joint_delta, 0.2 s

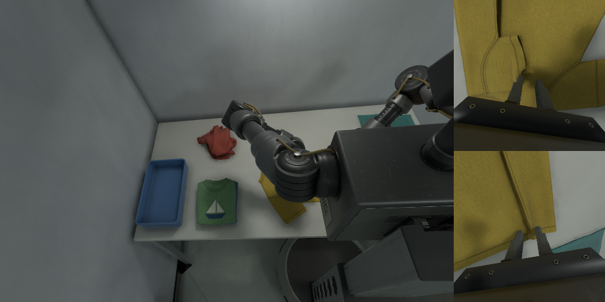R joints 78 -8 -134 113 -69 -45 -54, 369 -64 35, 37 0 -93, 93 0 37, 25. L joints 70 27 -128 132 -67 -54 -77, 284 230 35, 17 0 -99, -99 0 -17, 25. Torso joints 825. Base. Camera -210 346 1074, 55 13 -83, 2 -99 -14

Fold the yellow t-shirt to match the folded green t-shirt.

R505511517513512538481503 L502508509504509543484503
